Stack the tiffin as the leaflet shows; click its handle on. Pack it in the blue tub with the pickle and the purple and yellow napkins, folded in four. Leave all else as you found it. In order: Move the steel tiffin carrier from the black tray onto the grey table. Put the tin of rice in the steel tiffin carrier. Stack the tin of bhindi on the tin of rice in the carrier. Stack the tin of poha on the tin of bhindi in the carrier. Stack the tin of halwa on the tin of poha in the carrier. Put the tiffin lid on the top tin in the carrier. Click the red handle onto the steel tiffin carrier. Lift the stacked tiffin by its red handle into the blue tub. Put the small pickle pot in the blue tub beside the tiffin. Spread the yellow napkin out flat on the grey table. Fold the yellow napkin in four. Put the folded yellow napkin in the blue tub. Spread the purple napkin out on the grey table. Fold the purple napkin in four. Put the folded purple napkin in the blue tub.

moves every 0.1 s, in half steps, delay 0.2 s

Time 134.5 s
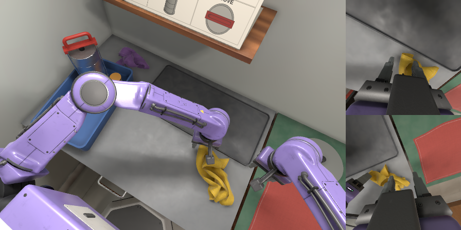C563 R577662282506600507573500432050e578584198 L537689311500600500597500476050e460601315

hold
L500504500
L500508500
L500516502
L500524502
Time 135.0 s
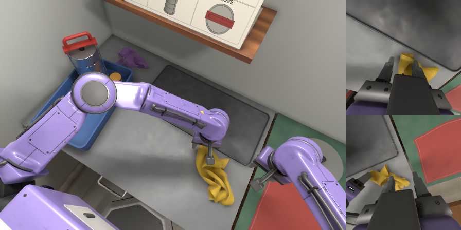C563 R577662282506600507573500432050e578584198 L537690311500600500597500476050e460601315

L500530502
L500530502
L500526502
L500518502
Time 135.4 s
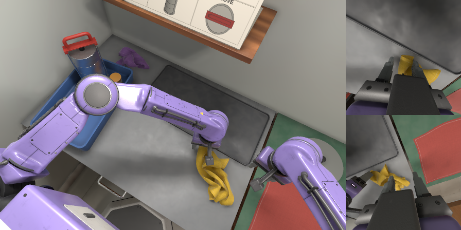C563 R577662282506600507573500432050e578584198 L537693311500600500597500476050e461603315

L500510502
Le499510504
hold
L500500500
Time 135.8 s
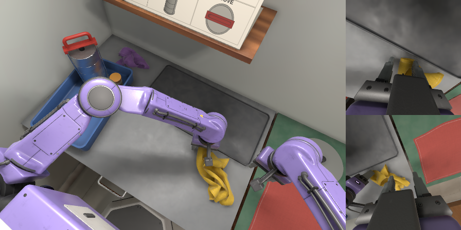C563 R577662282506600507573500432050e578584198 L537697311500600500597500476050e462605315

hold
hold
hold
L500504498
L500506500
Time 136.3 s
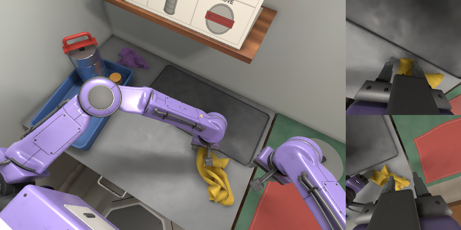C563 R577662282506600507573500432050e578584198 L537697311500600500597500476050e462606315

L500508500
L500508500
L500508500
L498508500
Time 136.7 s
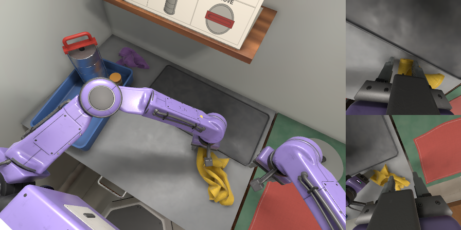C563 R577662282506600507573500432050e578584198 L537698311500600500597500476050e462606315

L498508500
L498508500
L500510500
L500500500
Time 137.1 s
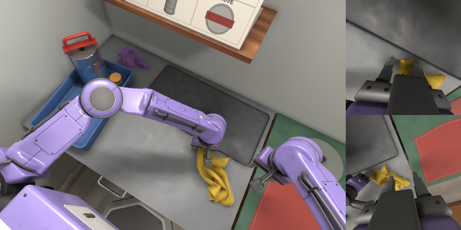C563 R577662282506600507573500432050e578584198 L537699311500600500597500476051e462607315

hold
hold
hold
hold
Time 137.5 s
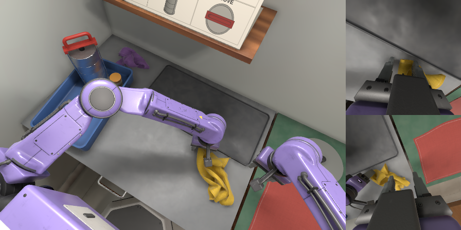C563 R577662282506600507573500432050e578584198 L537699311500600500597500476050e462607315

hold
L500500500500500500490
hold
hold
hold
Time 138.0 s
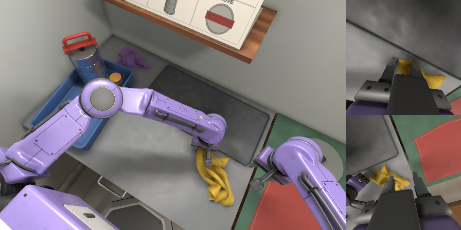C563 R577662282506600507573500432050e578584198 L537699311500600500597500476040e462607315

L498500500500500500490
hold
hold
hold
